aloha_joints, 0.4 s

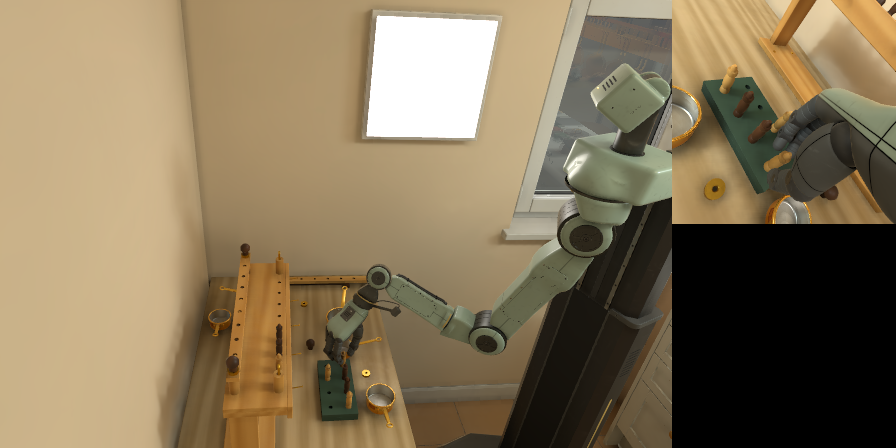R joints 49 14 96 31 -89 -53, 506 -319 71, 0 0 -100, 99 16 0, 25, tips 20 34 148, 30 78 150, 8 78 149, -14 49 80. Torso joints 667. Base. Camera 1056 593 1147, -41 -76 -51, -89 45 5
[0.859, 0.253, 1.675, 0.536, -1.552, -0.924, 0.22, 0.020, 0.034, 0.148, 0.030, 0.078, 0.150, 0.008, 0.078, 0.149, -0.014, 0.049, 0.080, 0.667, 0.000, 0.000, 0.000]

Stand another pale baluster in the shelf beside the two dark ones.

[0.859, 0.250, 1.667, 0.536, -1.540, -0.931, 0.08, 0.020, 0.040, 0.148, 0.030, 0.068, 0.150, 0.008, 0.068, 0.150, -0.014, 0.049, 0.080, 0.667, 0.000, 0.000, 0.000]
